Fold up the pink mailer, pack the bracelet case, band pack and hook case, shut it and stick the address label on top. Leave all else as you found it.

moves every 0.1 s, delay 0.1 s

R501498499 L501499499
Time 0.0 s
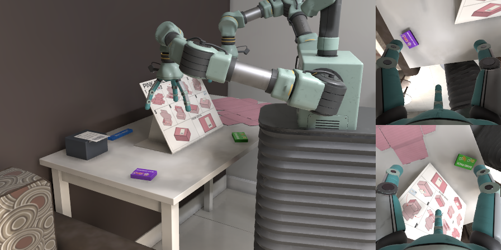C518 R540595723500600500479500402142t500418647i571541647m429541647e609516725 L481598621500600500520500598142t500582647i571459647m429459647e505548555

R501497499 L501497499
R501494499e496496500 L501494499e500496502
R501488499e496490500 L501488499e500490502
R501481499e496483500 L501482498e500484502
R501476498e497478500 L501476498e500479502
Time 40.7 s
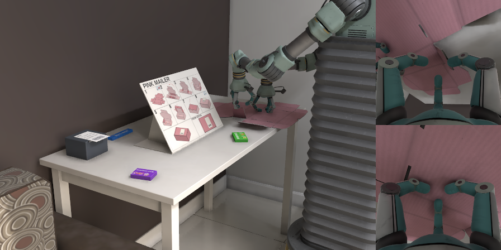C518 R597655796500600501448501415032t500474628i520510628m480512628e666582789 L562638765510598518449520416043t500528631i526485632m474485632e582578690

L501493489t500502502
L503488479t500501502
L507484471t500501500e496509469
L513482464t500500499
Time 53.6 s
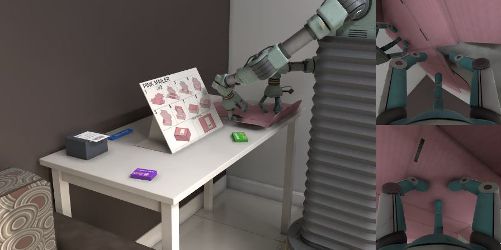C518 R606654791499600500446500416043t500471632i527515632m475515632e675586791 L558644760538572559461570440051t500533646i528484647m470483646e571573673

Rm494502504 L500498503t500495500i495503500m504502500
L499497501t500495500i495503500m504502500
Ri497503505 L499496500t500495500i495503500m504502500
L499496500t500495500i495503500m504502500
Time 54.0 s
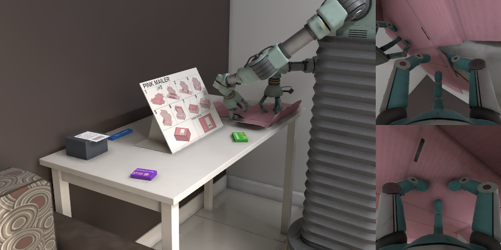C518 R606654791499600500446500416043t500471633i527515633m475514633e675586791 L559644761537572559461570440039t500527646i522487647m475485646e572573674

Rt500498504m493503504 L500497500t500495500i495503500m504502500
L499497500t500499500i495503500m504502500
Rt500497504 L499497500t500501500i495503500m504503500
Rm492503504 L499497500i495503500m504503500
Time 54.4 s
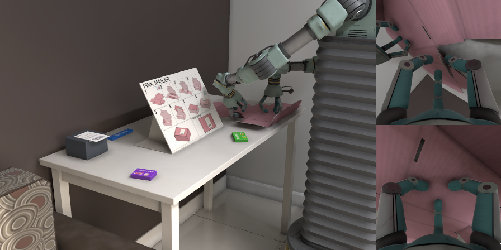C518 R606654791499600500446500416043t500471633i527515633m475514633e675586791 L559643761537572559461570440028t500522647i517490647m479488646e571572673

Rt500497503 L499499500i495503500m504503500
Ri497504504 L499501499i495503500m504502500
Rm492504503 L499502499i495503500m504502500
Rt500497503 L499503498i495503500m504502500
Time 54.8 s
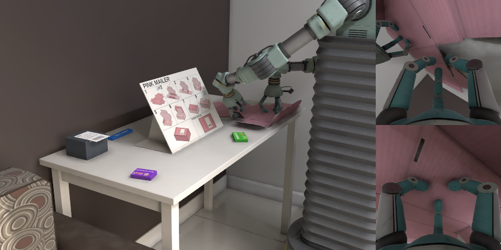C518 R606654791499600500447500415043t500471633i527515633m475514633e675586791 L558643761537572559461570440021t500524647i511494647m484491647e571572672

Rm491504504 Li495503499m504502500
Rm492504504 L498503498i495503499m504503500
Rt500496504 L498503498m504503500
Ri497505505 L498503498m505503500
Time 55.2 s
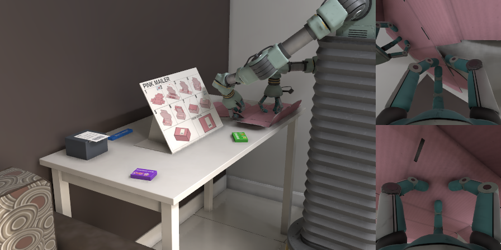C518 R606654791499600500447500415044t500471633i527515632m474515632e675586791 L558643760537572559461570440013t500524647i505497647m488493647e571572672

L499502499m505502500
Lm506503500
Lt500498499i498500499m503501498
Lt500494498i492503496m508504495
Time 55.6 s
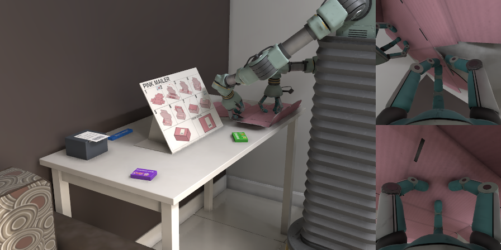C518 R606654791499600500447500415044t500471633i527515632m474515632e675586791 L557644759537572559461570440009t500524647i505498647m492496648e571573672

Lt500497500i498500500m504502499
Rt500495503 Lt500496501i499499500
Lt500497501
Ri497506505 Lt500495500
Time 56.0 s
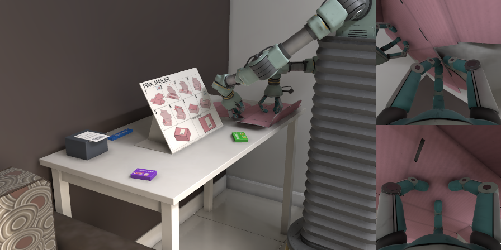C518 R606654791499600500447500415044t500471633i527515632m474515632e675586791 L557644759537572559461570440006t500520646i505499647m492497648e571573672

Rt500495504 Lt500494500
R503515500 Lt500498499i495501498m506503497
Lt500493496i487506492m513507492
Ri497507505 L500500501t500488493i480510487m520511486
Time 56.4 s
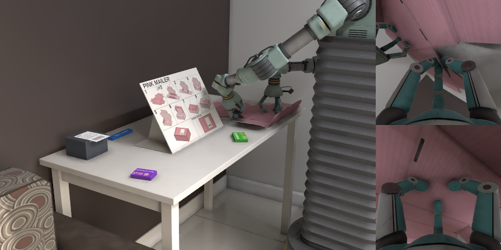C518 R606654791499600500447499415044t500470632i527514632m474515632e675586791 L557644759537572559461570440003t500515647i506498648m493497648e571573672

Rm494505505 Lt500485492i477511483m523512483
hold
hold
hold
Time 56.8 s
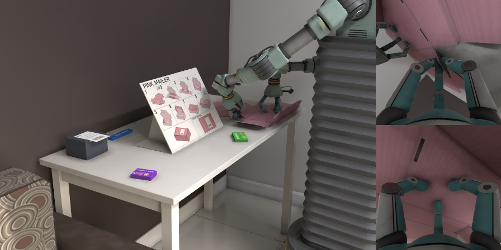C518 R606654791499600500447499415044t500470632i526515632m474515632e675586791 L558644759538572559461570440000t500514646i505499647m495499647e571573672

L503494506490500506500
Ri501506505 L507488511481500512500e481473510
Ri501505505 L511484517472500517500
Ri502505505 L512486518469500519500
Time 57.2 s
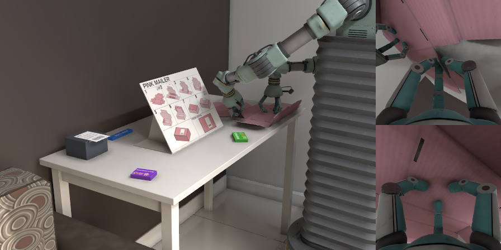C518 R606654791499600500446500416043t500470632i523516632m474515632e675586791 L558643760534578552458562434000t500514646i505499647m495499647e569570673

Ri503505505 L512489519469500520500
Rt500494504 L511491518470500520500
Ri503505505 L512493516475499522500
Ri504504505 L514494512482498524500
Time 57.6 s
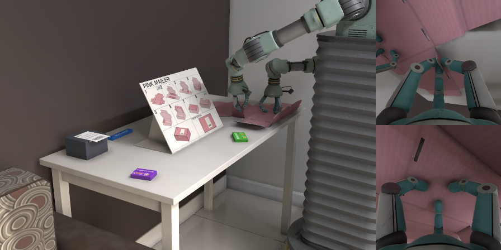C518 R606654791499600500446500416043t500470632i524516632m474515632e675586791 L562640765514597521447525419000t500513645i505499647m495499647e566558689

L516494503495498526500
Ri504504506 L518495495506498527500
Rm492504505 L520496488515499528500
Ri504503506m491504505 L523498485518499528500
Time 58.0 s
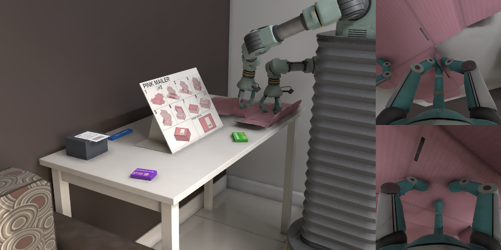C518 R605654791499600500446500416044t500470632i525516632m475515632e675586791 L566639767484598510446499416000t500514645i505499647m495499647e567554697

L525501485519500528500
Ri504503506 L525504486518500527500
Rt500496504i504504506m490504505 L525508487515500523500
Rt500496504 L524510488511500517500
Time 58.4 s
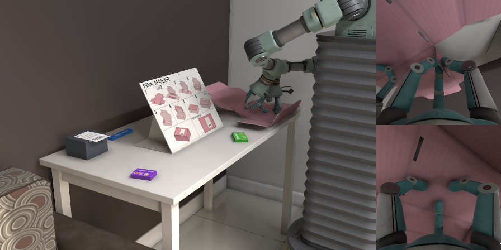C518 R605654791499600500446500416044t500469632i526515632m475515632e675586791 L571638763453583530446499416000t500514645i505499647m495499647e568561690

Rt500496505 L521512489503500504500
Ri505504506 L518514490495500491500e501502500
Rt500497505 L513515492487499480500e492487506
Ri505503506m491503505 L510516495483498473500
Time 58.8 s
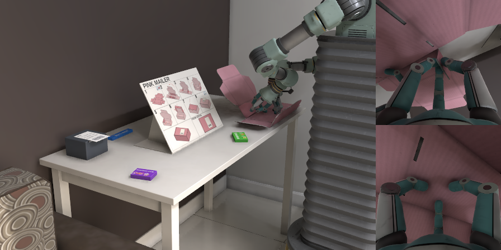C518 R605654791499600500446500416045t500470633i526516632m474516633e675586791 L577641760444575536446500416000t500514645i504500647m494499647e572568687

Rm492502505 L507515501482493468500
L506514506484487465500
L504512511485481465500
Rt500496504m493501505 L502511512486479468500
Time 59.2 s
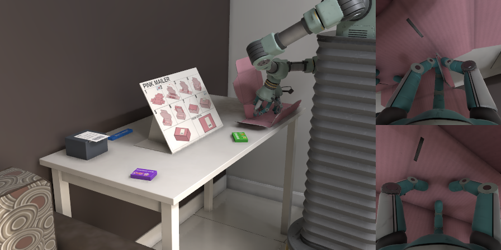C518 R605654791499600501446500416045t500470633i526516633m473517633e675586791 L581646759470594518451501413000t500513645i504500646m494499647e570562692

Ri506502506 L502511510489483476500
L501511507493489485500
Rm494501504 L501512503497495492500
Rm494500504 L500512501
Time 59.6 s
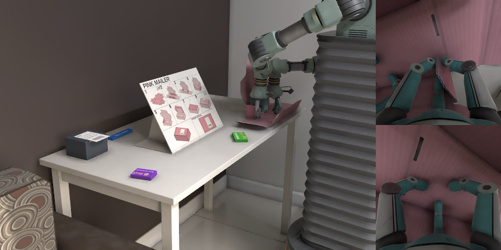C518 R605654791499600500446500416046t500470633i526515633m472516633e675586791 L582649762497600501470500405000t500513645i504500646m494499647e573561699

Rt500497503m495500504 L500510500
hold
hold
R507508504t500498503m496500503 L500512499
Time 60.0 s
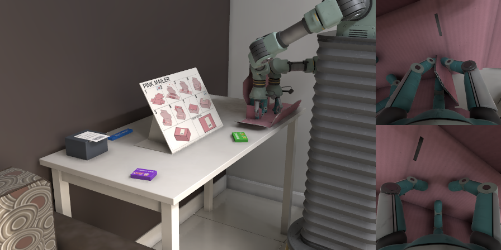C518 R605654791498600501446499416046t500469633i526515633m472515634e675587791 L582650762499600501471500404000t500513645i504500646m494500647e574562700

R510499509i507503505 L500516499
R515491518
R520485528t500498501i507501503m498499501 Li478509485
R524481537497500501500t500501498m502500498
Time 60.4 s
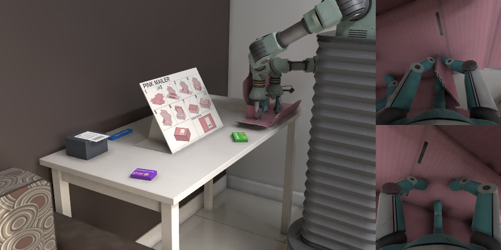C518 R607653793499600500446500416051t500468636i528518636m470516636e677586792 L582650763499600501471501404001t500515645i505501646m495501646e574562699

R528480545494499503500t500502497i496498497m504500497
R532484551491499505500i495498495m504500497
R533488553490499506500i495498496
R532492552490499506500
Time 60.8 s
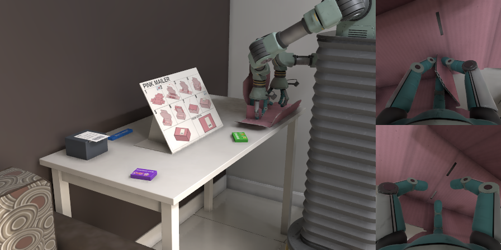C518 R616647807497600495447494415047t500469633i529516635m473516634e688583802 L582650763499600501471501404001t500515645i505501646m495502646e574562699

R530496549490498506500t500500501
R527501544493499504500t500501500
R524506539496499503500
R520511533
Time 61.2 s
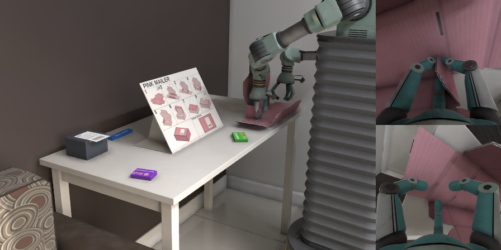C518 R627645823490598484449481416045t500469634i526515633m474515633e698578809 L582650763499600501471501404001t500515645i505502646m495502646e574562699

R516513528
R510511518
hold
hold
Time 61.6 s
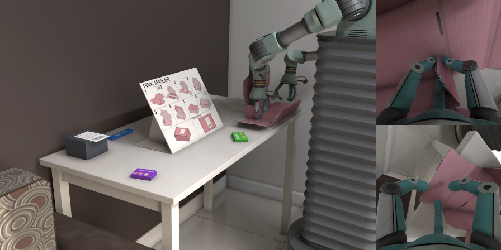C518 R633649833489598482450479416045t500470633i526515633m474515633e700577811 L582650763499600501471501404001t500515645i505502646m495502646e574562699

hold
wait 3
R498500500
R497501500
hold
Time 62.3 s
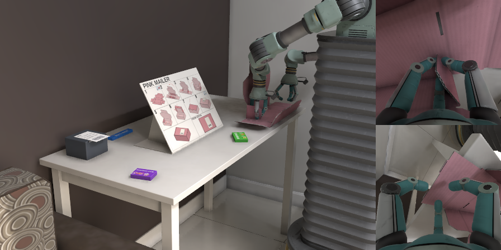C518 R634649834489598483450479416045t500470633i526515633m474515633e700577811 L582650763499600501471501404001t500515645i505502646m495502646e574562699

R498500500
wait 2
R500505500
R500510500
R501513499
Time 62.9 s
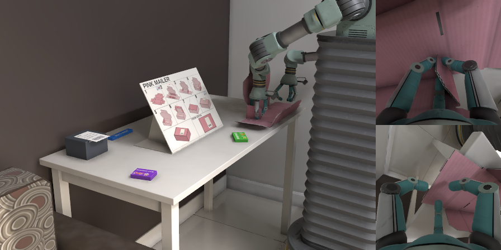C518 R633650834489598483450479416045t500470633i526515633m474515633e699577811 L582650763499600501471501404001t500515645i505502646m495502646e574562699

R499511499500501500500
R499507497
R496503495
R495500493
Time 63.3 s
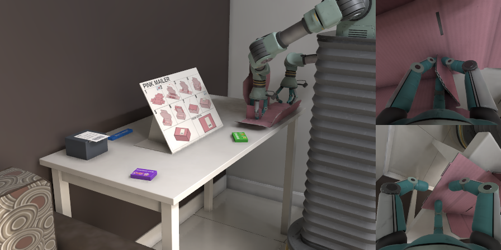C518 R633654834489598483449479416045t500470633i526515633m474515633e698578809 L582650763499600501471501404001t500515645i505502646m495502646e574562699

R495499493
R496499495
R498498497
R499495498
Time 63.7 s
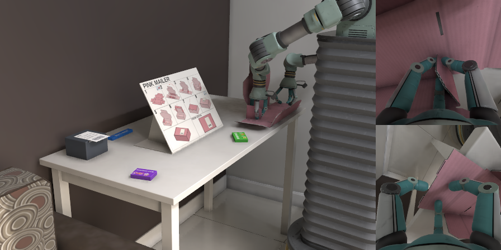C518 R632654832489598483449479417044t500470633i526515633m474515633e698578809 L582650763499600501471501404001t500515645i505502646m495502646e574562699

R499491499
R499487499e502499501
R498484498
R497481496
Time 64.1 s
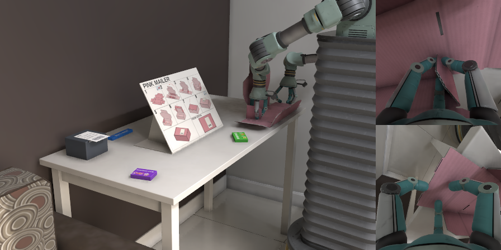C518 R632652831489598483449479417044t500470633i526515633m474515633e698578809 L582650763499600501471501404001t500515645i505502646m495502646e574562699

R496479494
R495479492
R493479490
R492482488
